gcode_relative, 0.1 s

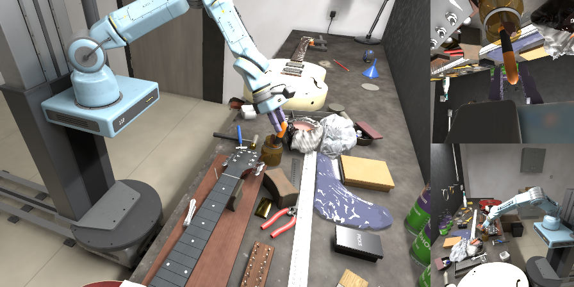R 712 -9 918, 57 -24 -79, 34 94 -4, 25. Base. Camera 781 -721 1358, -28 76 -59, 93 36 2

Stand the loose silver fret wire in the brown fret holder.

G91 G1 X-1.1 Y0.3 Z2.0
